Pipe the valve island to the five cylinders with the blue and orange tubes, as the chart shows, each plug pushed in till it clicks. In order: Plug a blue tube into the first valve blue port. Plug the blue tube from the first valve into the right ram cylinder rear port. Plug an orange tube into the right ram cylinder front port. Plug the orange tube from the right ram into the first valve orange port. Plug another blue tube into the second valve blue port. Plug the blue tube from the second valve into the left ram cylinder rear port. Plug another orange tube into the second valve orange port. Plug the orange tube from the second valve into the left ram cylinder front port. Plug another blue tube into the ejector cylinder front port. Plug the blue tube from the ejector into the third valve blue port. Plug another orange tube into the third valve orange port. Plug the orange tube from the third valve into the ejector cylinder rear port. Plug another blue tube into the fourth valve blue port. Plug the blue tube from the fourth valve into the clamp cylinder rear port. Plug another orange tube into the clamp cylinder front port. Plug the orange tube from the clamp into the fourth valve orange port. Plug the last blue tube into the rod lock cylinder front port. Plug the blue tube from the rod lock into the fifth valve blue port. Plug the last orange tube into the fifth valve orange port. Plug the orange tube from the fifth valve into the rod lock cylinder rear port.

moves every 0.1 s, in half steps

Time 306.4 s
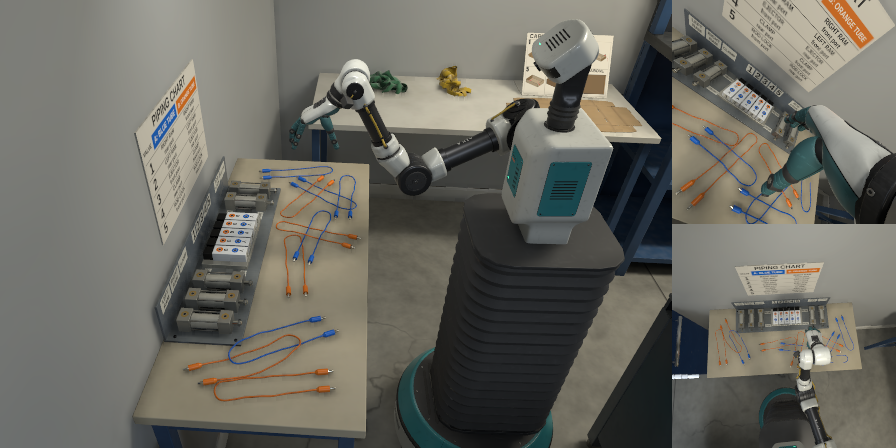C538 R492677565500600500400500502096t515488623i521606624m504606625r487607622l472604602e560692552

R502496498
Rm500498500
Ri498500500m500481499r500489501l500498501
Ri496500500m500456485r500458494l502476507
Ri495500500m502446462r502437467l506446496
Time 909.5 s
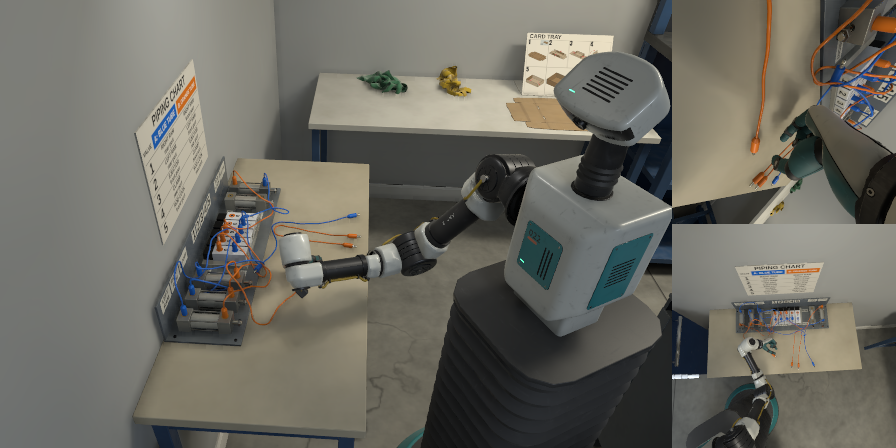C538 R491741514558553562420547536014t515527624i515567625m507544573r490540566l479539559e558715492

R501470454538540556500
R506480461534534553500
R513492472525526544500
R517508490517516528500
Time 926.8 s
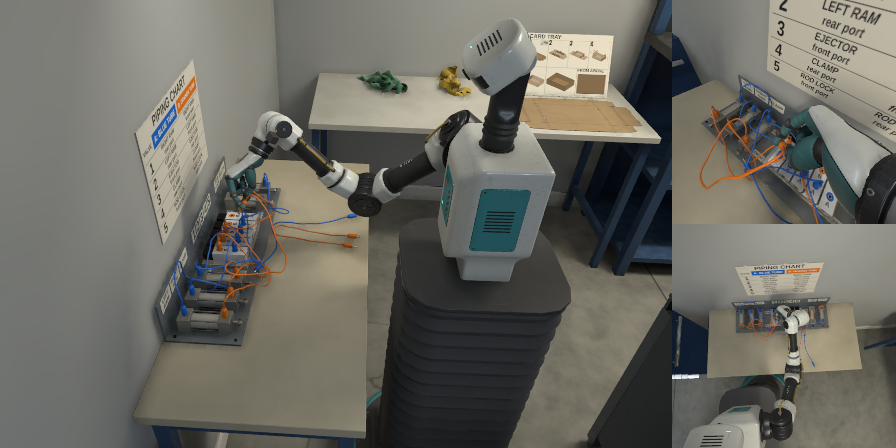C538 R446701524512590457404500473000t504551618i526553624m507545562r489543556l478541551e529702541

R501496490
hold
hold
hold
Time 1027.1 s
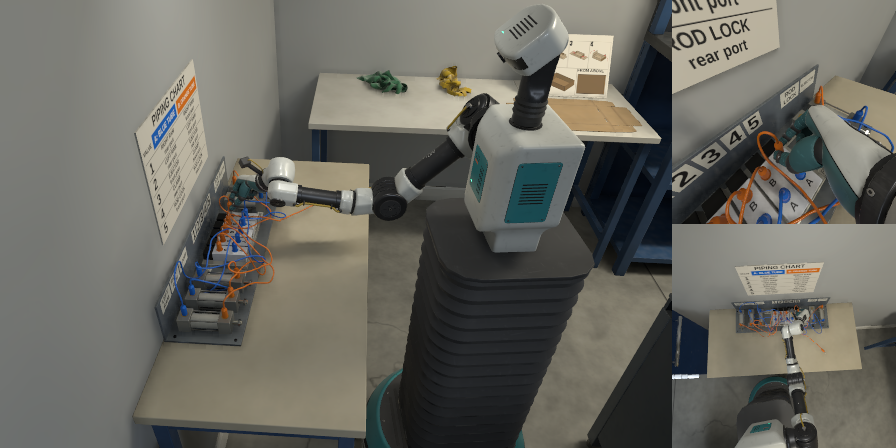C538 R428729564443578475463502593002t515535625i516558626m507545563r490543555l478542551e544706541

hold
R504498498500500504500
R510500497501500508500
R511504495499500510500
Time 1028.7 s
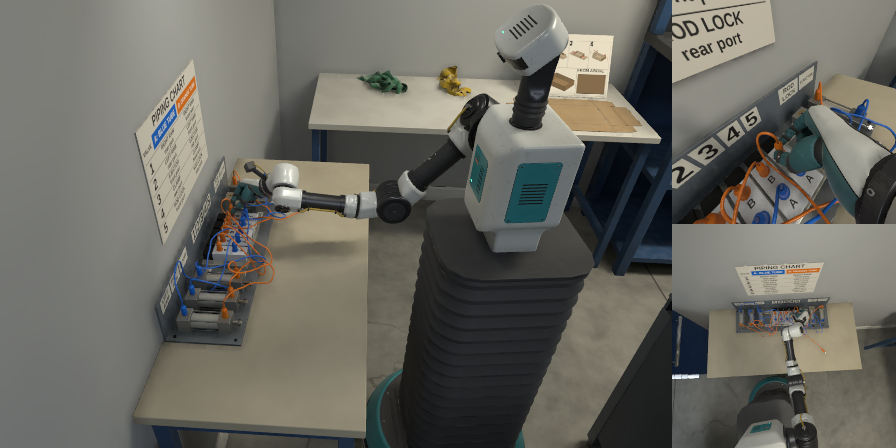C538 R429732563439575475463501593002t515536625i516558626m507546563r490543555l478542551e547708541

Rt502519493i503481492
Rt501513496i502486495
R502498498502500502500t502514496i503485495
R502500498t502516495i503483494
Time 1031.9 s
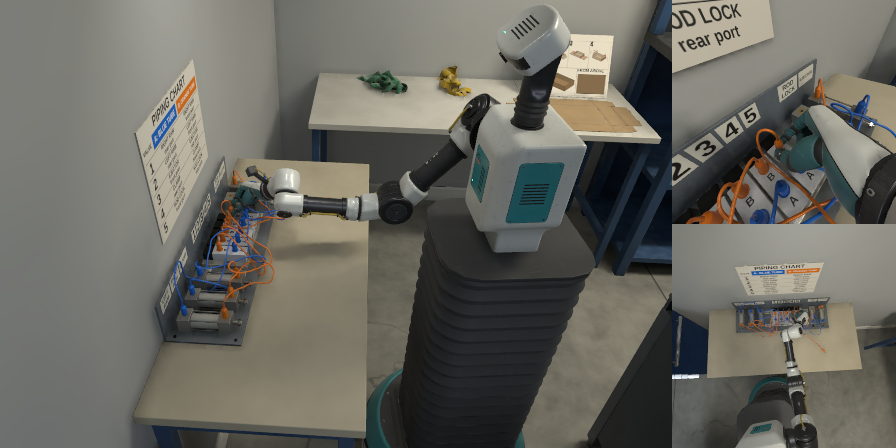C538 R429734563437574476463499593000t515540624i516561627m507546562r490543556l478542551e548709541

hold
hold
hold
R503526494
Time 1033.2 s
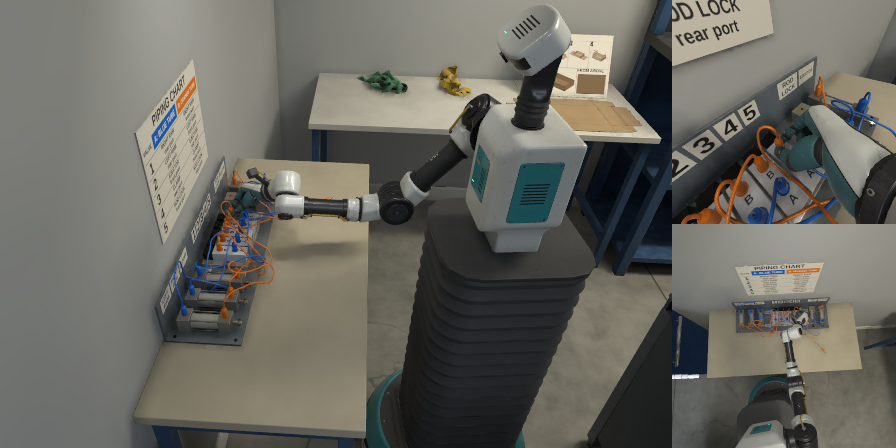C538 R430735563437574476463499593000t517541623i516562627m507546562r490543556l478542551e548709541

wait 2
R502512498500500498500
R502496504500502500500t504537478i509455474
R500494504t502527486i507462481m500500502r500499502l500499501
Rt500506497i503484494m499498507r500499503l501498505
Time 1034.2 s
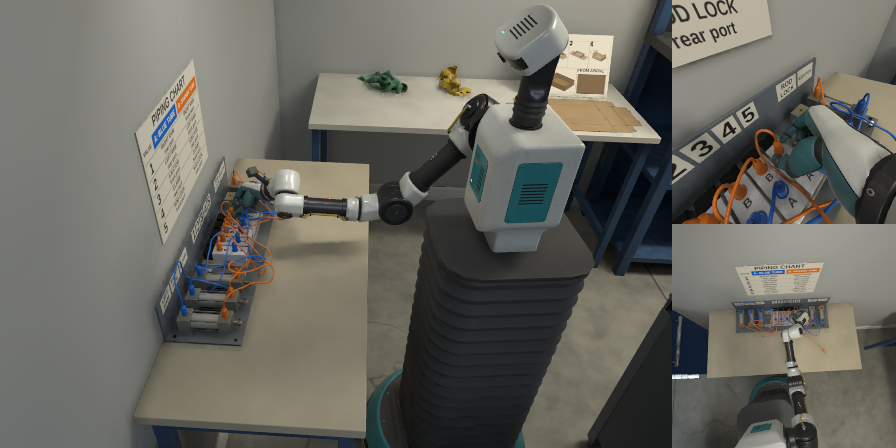C538 R430735564437574477464499593011t515528624i515565625m506543574r490541563l479539558e548709541

Rt500499500i500501500m500501504
Rr500500502l500500501
Rm500500502
Rt500501500m500500501r500499501
Rr500499501
Rm500499500
Rm500499499
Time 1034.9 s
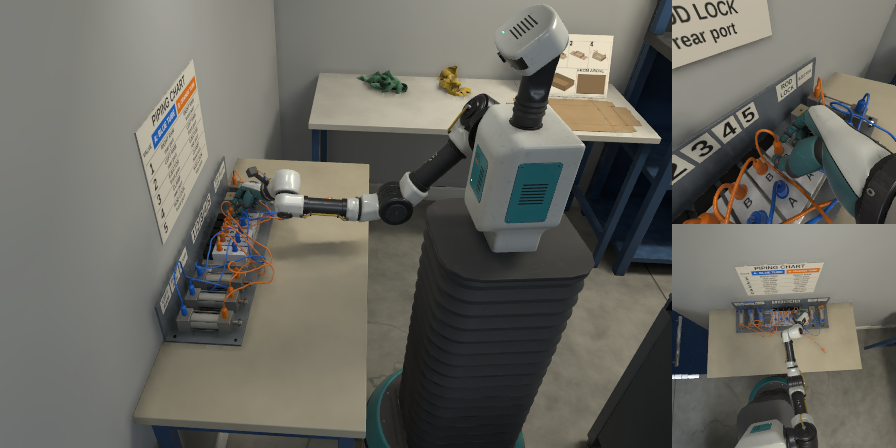C538 R430735564437574477464499593011t515529624i515565625m506544576r490540566l478539560e548709541

R504488502t500498500i499502500
R509474505m500500499
R520446514502502500500i500501500
R537416522504502500500
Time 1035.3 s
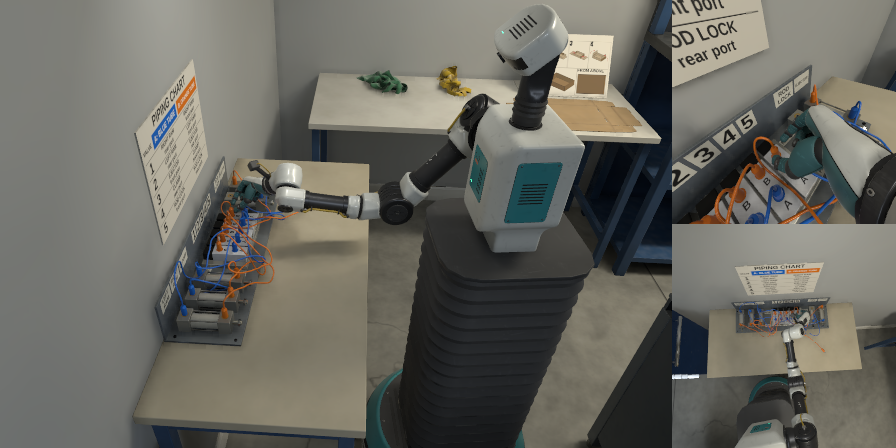C538 R432728566437574478465498593013t515527624i515566625m506544575r490540566l478539560e549710542

R558398530509500491500
R578402534520498478500
R585428539532496462500
R578472546542494445500
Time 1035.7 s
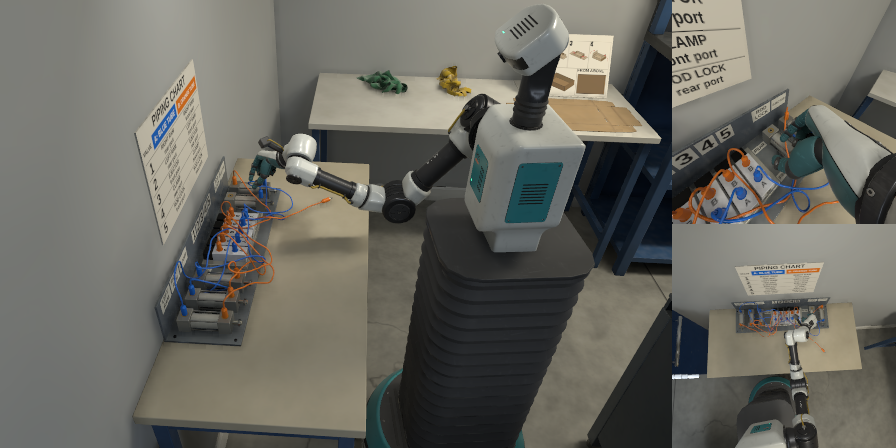C538 R447713574451587489462490592013t515527624i515566625m506544575r490540566l478539560e551711546

R570502549547494434500
R570508551550496428500
R576504546548496426500
R579502542544496425500
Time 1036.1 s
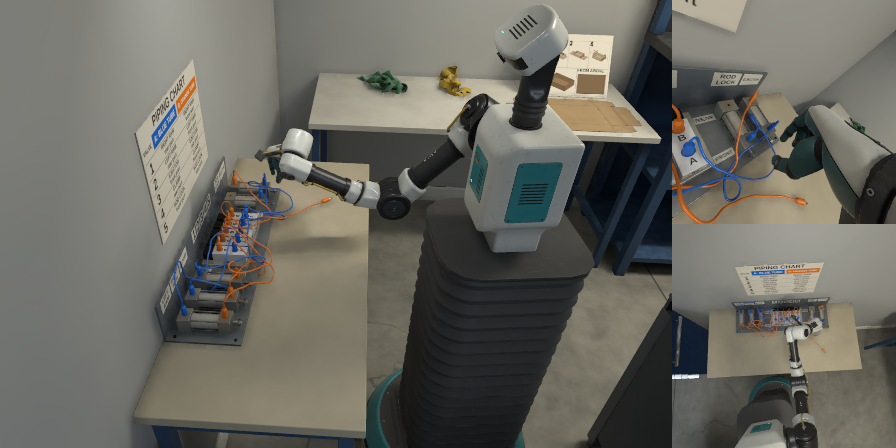C538 R463715585497598519452482586013t515527624i515566625m506544575r490540566l478539560e548708546

R585506537540496421500
R584518533535498420500
R584544529531498420500
R579578523528500422500
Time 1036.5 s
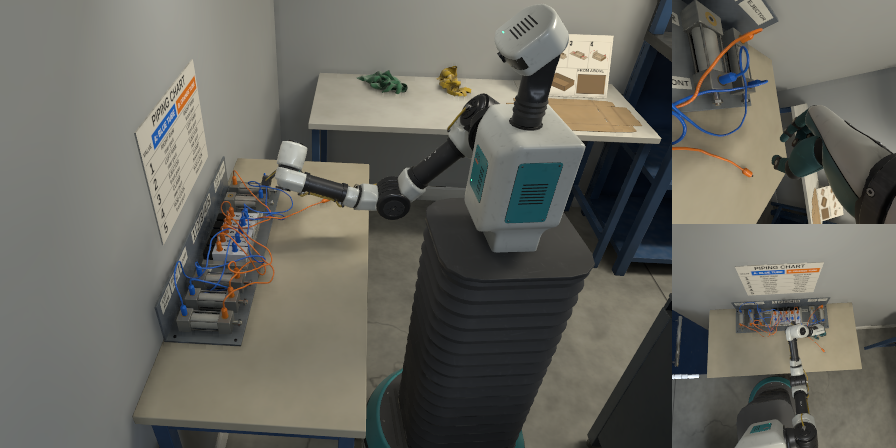C538 R481721592545580540443491581013t515527624i515566625m506544575r490540566l478539560e547708546

R571598520521500437500
R560598517515500458500
R546578515508500477500
R529550511503500490500
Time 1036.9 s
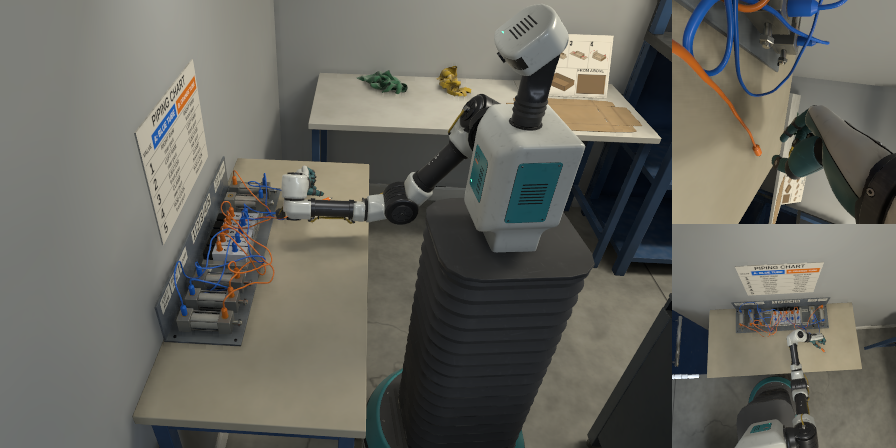C538 R492738596564561547442500581013t515527624i515566625m506544575r490540566l478539560e553713546

R517526506
hold
hold
hold
R510506503
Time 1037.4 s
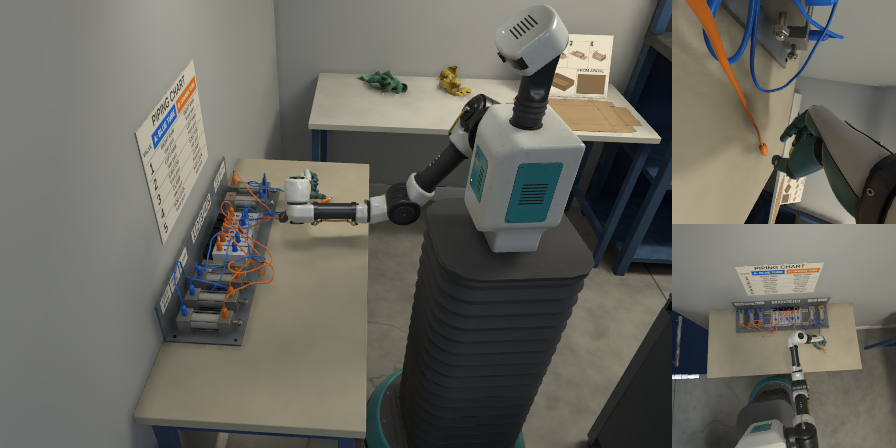C538 R493740597565560547441500581013t515527624i515566625m506544575r490540566l478539560e555714547

R519516508
R525524511500498500500
R521524510
R517526506
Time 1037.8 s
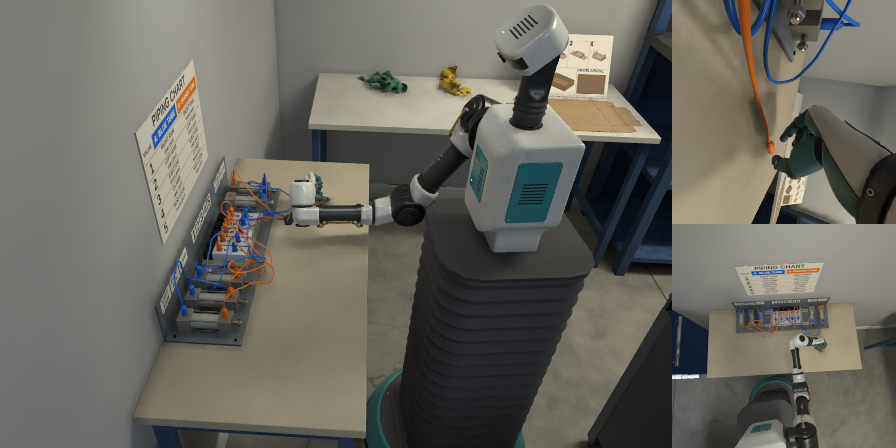C538 R497745599564560547441500581013t515527624i515566625m506544575r490540566l478539560e559716548

R508522503
R504518500
R502512498
hold
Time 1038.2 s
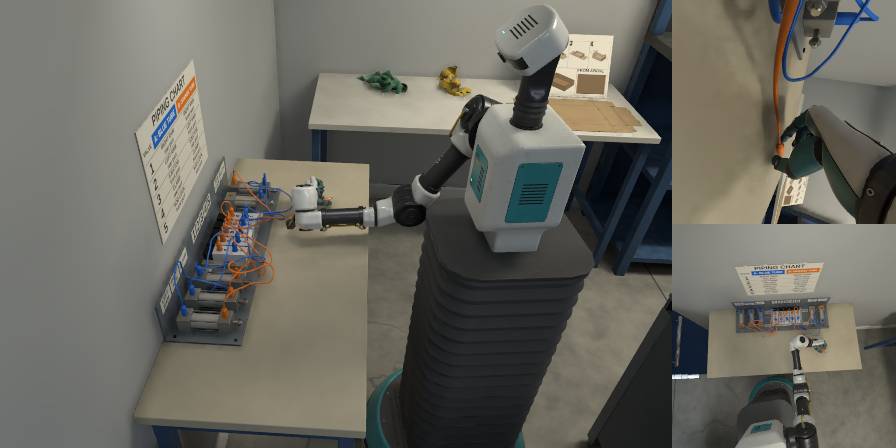C538 R498749600564560547441500581013t514527624i515566625m506544575r490540566l478539560e560716549

Rt501500500i500501500
hold
Rt502500500
hold
R502500498
R502498498
R502496498t501505500i500496500
hold
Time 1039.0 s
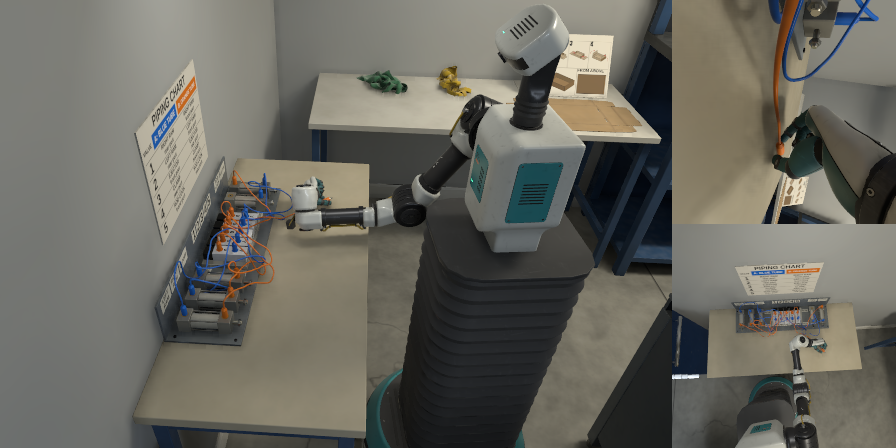C538 R498749600564560547441500581010t514529624i515565625m506543575r490540566l478539560e560717549

R502496498t501505500i501495500
Rt501504500i501495500
Rt501504500i501495500
Rt500504500i500494500
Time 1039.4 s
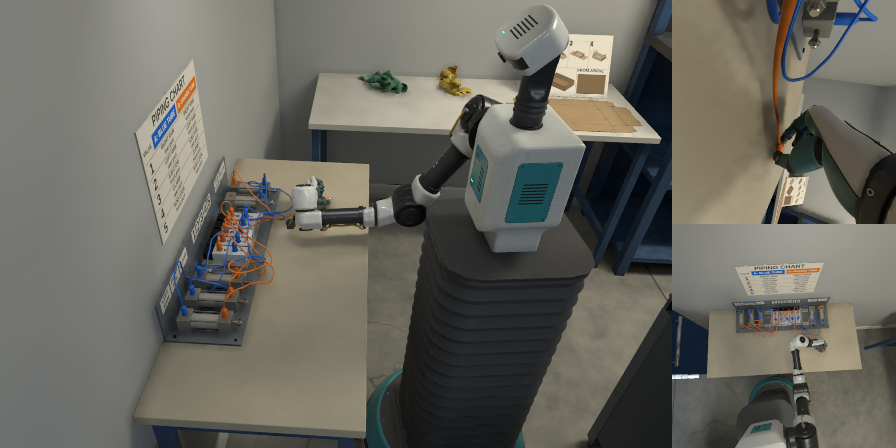C538 R498749600564560547441500581004t515534624i516561626m506543575r490540566l478539560e560717549

Rt500504500i501494500
Rt500505499i501494498m500500499
Rt502514495i503485494m500500497r500500498l501501498
Rt503522491i504477490r500500497
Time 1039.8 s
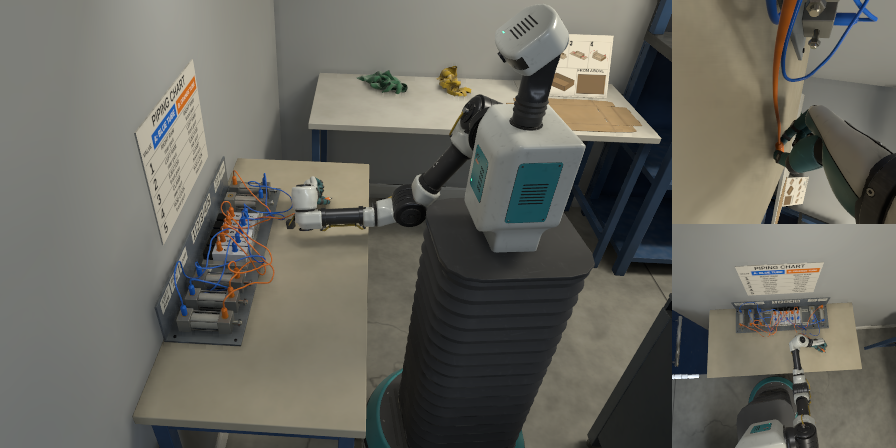C538 R498748600564560547441500581001t515536624i516559626m506544573r490540565l479540558e560717549

Rt503523490i505477489m500500497r500500497l501500497
Rt502523491i503475489m500500497r500500497l500500498
Rm500500497r500500497l500500498
Rt503521492i504478491m500500497r500500497l500500498
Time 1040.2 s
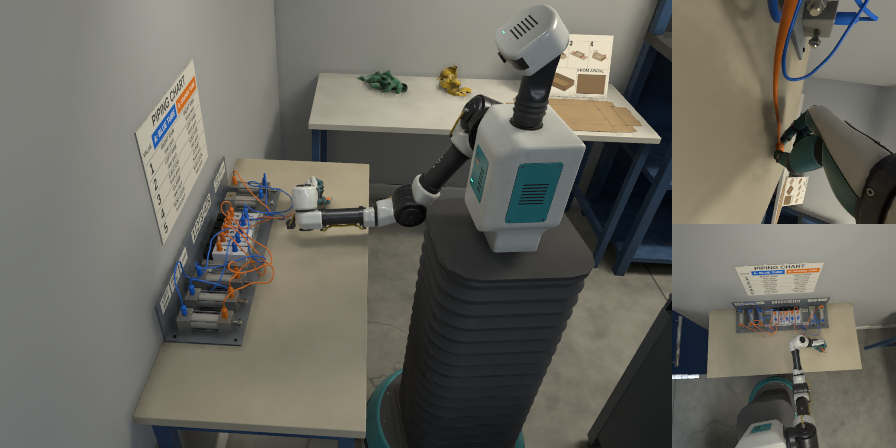C538 R498749600564560547441500581000t515536624i516558625m506544569r490540561l479540556e560717549

Rt503524490i504476490m500500497r500500497l501501498
Rm500500497l501501498
Ri502476489m500500497r500501498l500501498
R500500498t504524490m500500497r500501498l500500498
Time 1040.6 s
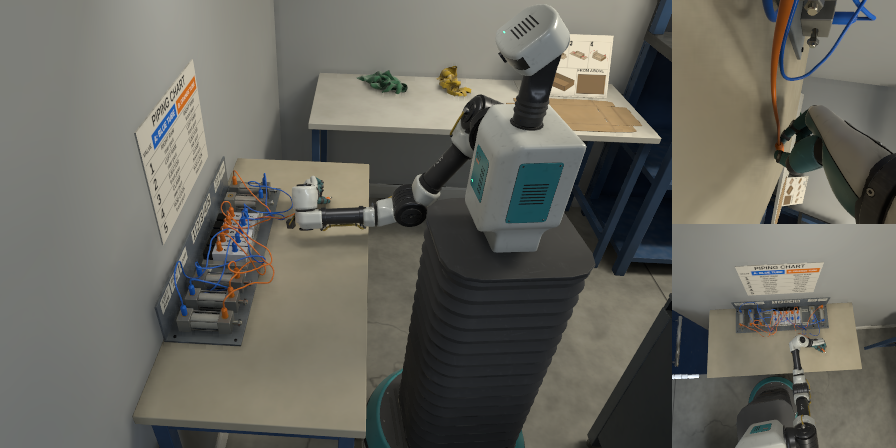C538 R498748600564560547441500581000t514536624i517558626m506544565r491541558l479541553e560716549

R500486498498500502500
R500468500495500507500t505524490m500501498r499501499l500501498
R496446500490500515500t504517494i502483493r499501499
R492434499483502524500t503511496i501489496m500501499
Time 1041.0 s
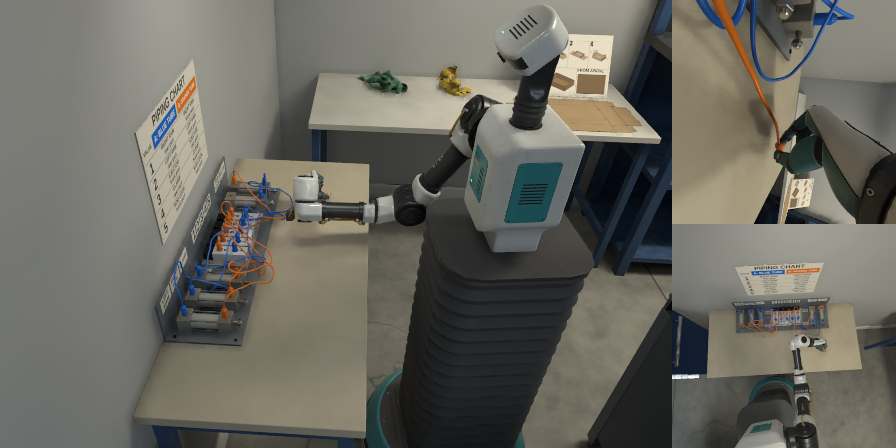C538 R497742600560567544441500581001t515535624i516559626m507545563r490542556l478542551e561717550

R490434497479502528500r500501499
R488444497477502531500t502513496i502488496
R485452496477502533500t502512496i502489496
R483452496477504533500r500501500
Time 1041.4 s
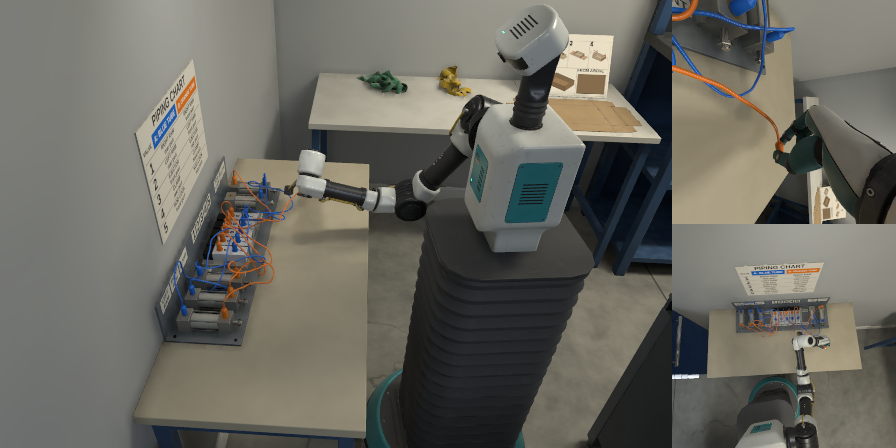C538 R493733599544584531442500581002t516535624i516559626m507545563r490542556l478542551e561716555

R479454496477504533500
R477454496477504533500t501511497
R471452495478504535500
R465450494478504535500
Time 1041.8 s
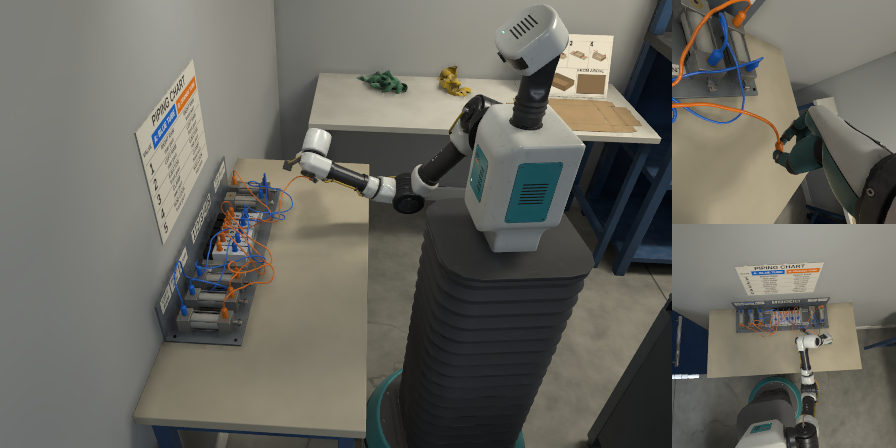C538 R487724598523596516444499583002t516535624i516559625m507545563r490543556l478542551e561714561

R461446492478504535500
R459446490479504532500
R455444491480506534500
R453448491480506534500
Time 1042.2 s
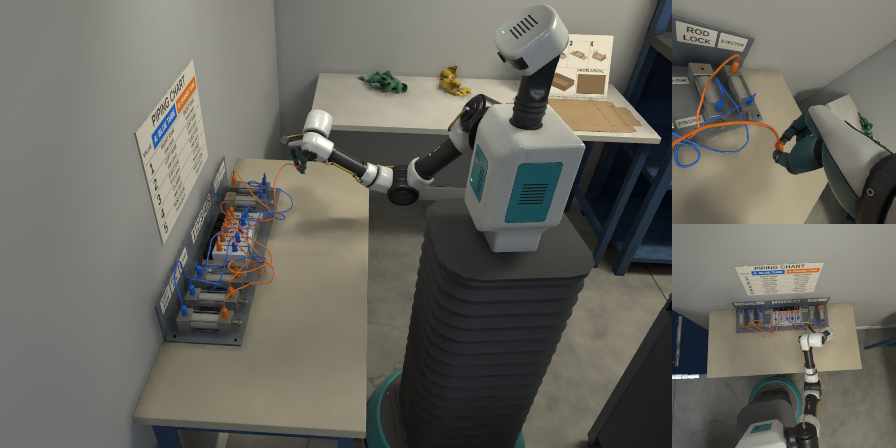C538 R477715596501600502447499585002t516535624i516559625m507545563r490543556l478542551e557711566

R449448490480506536500
R445452490480506536500
R432460489482508534500
R420472489484510534500
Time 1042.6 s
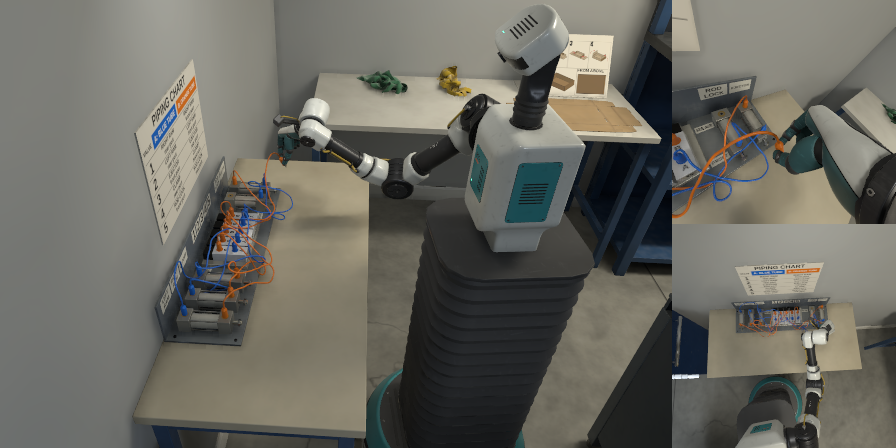C538 R464706594477597489452499588002t516535624i516559625m507545563r490543556l478542551e553707569

R410484486485510532500t501513496i502488496
R406494484487510530500t500516495i502485495
R402500487487510530500t501518494i503483494
R404508486489510527500t502520492i504480492
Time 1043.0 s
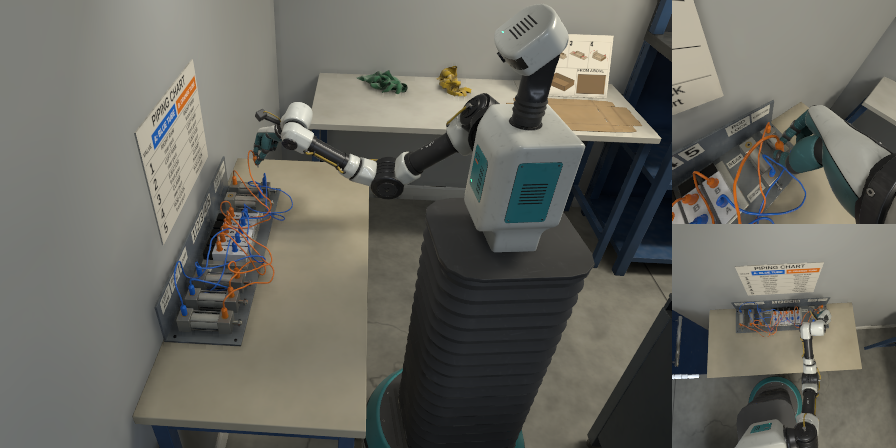C538 R443705591457589482458498591001t515536624i517559626m507545563r490543556l478542551e545703563

R408522490491510527500t502521491i504478490
R412538490493510525500t503523490i503475489
R429560494496508519500
R449576498498508514500i503476490
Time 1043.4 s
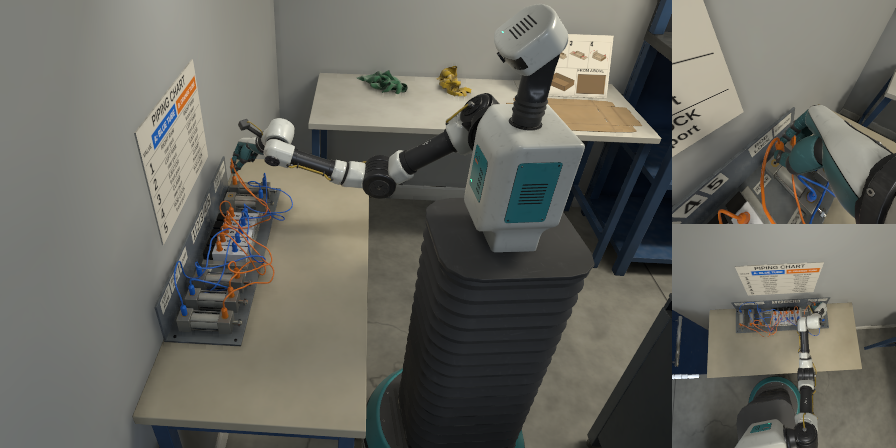C538 R426714590444581481464498593001t514536624i516558626m507545562r490543556l478542551e539698557

R472580499
R488572497501502506500
R498550498
R502532498t505520493i502479491
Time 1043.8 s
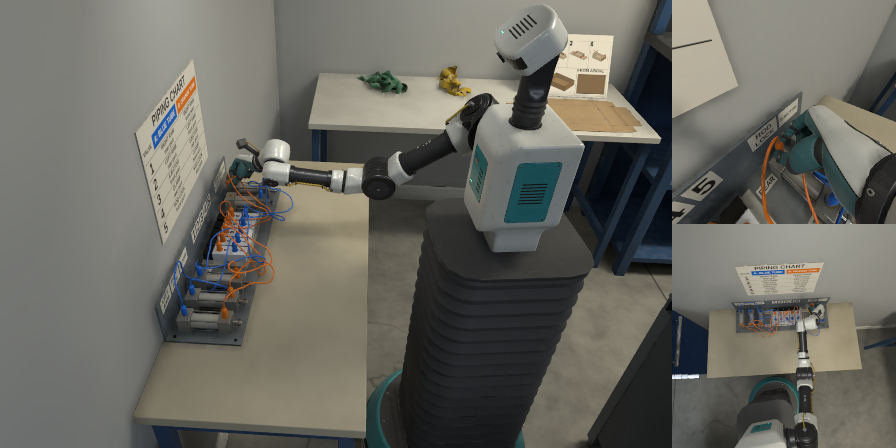C538 R423727590441579481466497594001t514536624i519559626m507545562r490543556l478542551e538698555

R502512498t502513496i500485494
Rt501511497i497488495
Rt502511497
hold
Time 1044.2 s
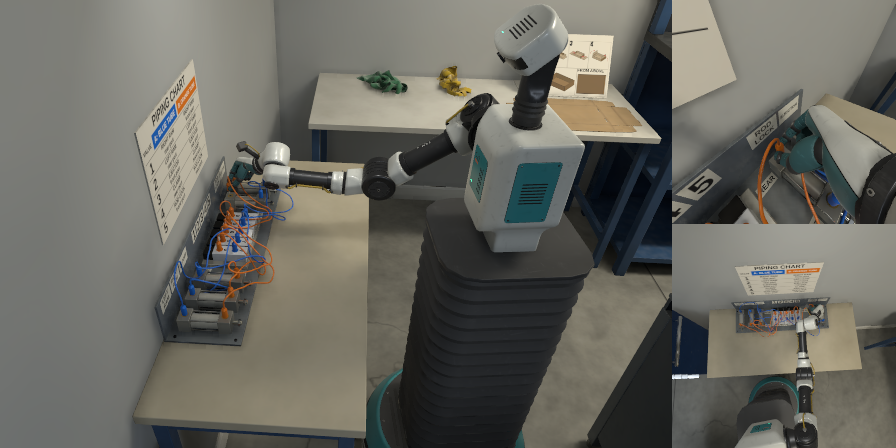C538 R423729590441579481466497594002t513535624i516558625m507545562r490543556l478542551e538698555

Ri502488496
R504496500498500498500
R504498500492500497500
R502498502489500495500
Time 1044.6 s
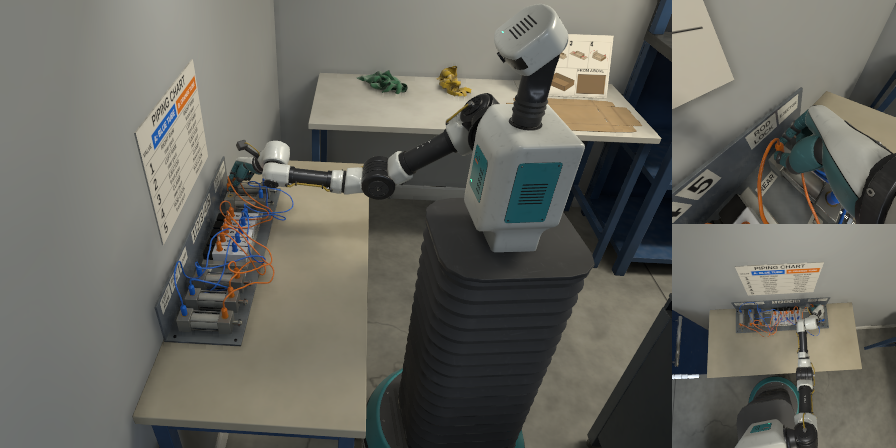C538 R423729590442579479466500594002t513535625i516558626m507545562r490543556l478542551e538697555

R502500502487500495500
R502498502489500495500
hold
hold
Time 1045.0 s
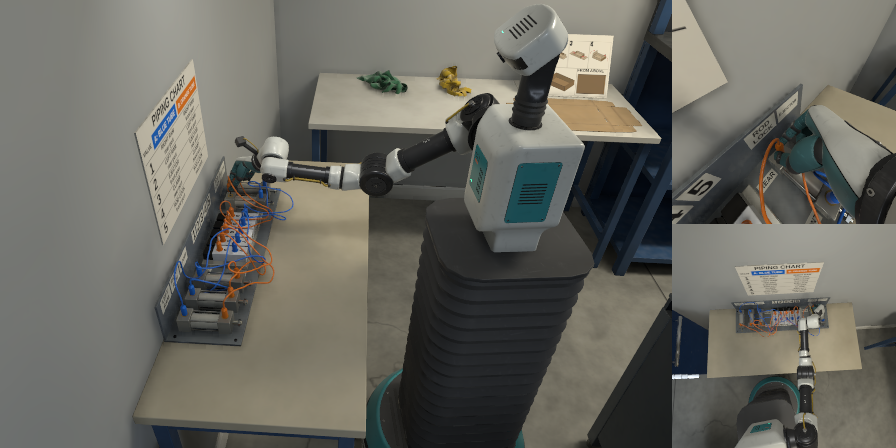C538 R423730590445579474466507594002t513535625i516558626m507545562r490543556l478542551e536695556

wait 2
R502496498500500502500
R502496498500500504500
R504500498
R504504498
